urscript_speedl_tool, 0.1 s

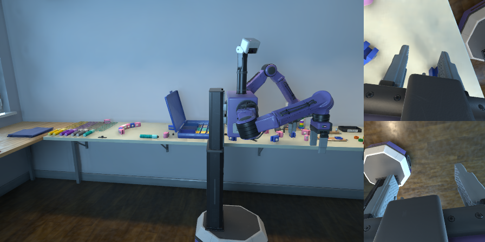R 603 391 1067, 0 100 0, -14 0 -99, 94. L 846 547 1866, 1 100 0, -78 0 -63, 49. Base. Camera 641, -1 23 97, 100 3 0

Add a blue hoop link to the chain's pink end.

speedl(in_tool([0.000, 0.000, 0.000, 0.00, 0.00, 0.00]), a=5) # right
rq_move(0) # right
speedl(in_tool([-0.252, -0.156, 0.000, -0.01, 0.02, -0.21]), a=5) # left
rq_move(121) # left
set_base([0.000, 0.000, 0.00])
